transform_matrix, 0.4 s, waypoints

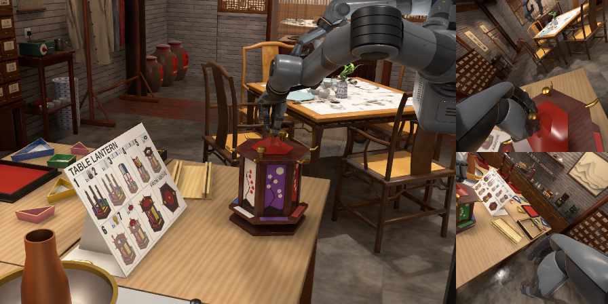R 482 -433 400, 0 0 -100, 94 34 0, 41, tips 17 18 123, 26 75 125, 6 75 125, -13 40 66. L 508 71 290, 0 -2 -100, -49 87 -2, 12, tips 16 -33 123, 25 -62 125, 6 -60 124, -14 -42 57. Base. Camera 287 1460 712, 23 -91 -33, -97 -26 3
right matrix: -0.343 0.939 -0.004 0.482 0.939 0.343 -0.003 -0.433 -0.002 -0.005 -1.000 0.400; gripper: 0.041; thumb: 0.017 0.018 0.123; index: 0.026 0.075 0.125; middle: 0.006 0.075 0.125; ring: -0.013 0.040 0.066
left matrix: -0.874 -0.486 -0.001 0.508 -0.486 0.874 -0.023 0.071 0.012 -0.020 -1.000 0.290; gripper: 0.012; thumb: 0.016 -0.033 0.123; index: 0.025 -0.062 0.125; middle: 0.006 -0.060 0.124; ring: -0.014 -0.042 0.057
base: 0.000 0.000 0.000

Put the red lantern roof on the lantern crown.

left matrix: -0.873 -0.487 -0.001 0.508 -0.487 0.873 -0.022 0.071 0.012 -0.018 -1.000 0.287; gripper: 0.009; thumb: 0.017 -0.032 0.123; ring: -0.013 -0.041 0.057
